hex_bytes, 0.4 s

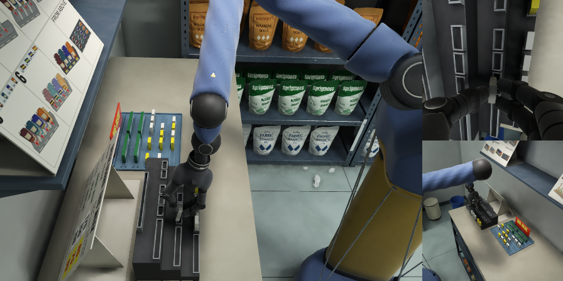R -47 895 627, -25 96 -11, 97 25 -1, 8, tips 0 -16 176, 15 15 178, -15 14 178. Base. Camera 1037, 3 70 71, 100 -5 0

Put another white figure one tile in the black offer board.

8158328618477E87C3FFF800800800800800800800800800800800800
